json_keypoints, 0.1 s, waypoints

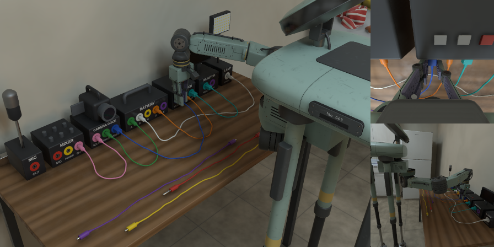R 740 -83 58, -2 0 -100, 1 -100 0, 19. Base. Camera -337 893 905, 61 -57 -55, -68 -74 0
{"arm": {"points": [742.5, -83.2, 177.6, 739.9, -63.6, 57.7, 740.4, -102.4, 57.6]}, "base": [0.0, 0.0, 0.000]}

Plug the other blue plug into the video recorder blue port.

{"arm": {"points": [750.2, -82.8, 176.5, 750.2, -73.2, 56.5, 750.5, -93.3, 56.5]}, "base": [0.6, 0.5, 0.000]}
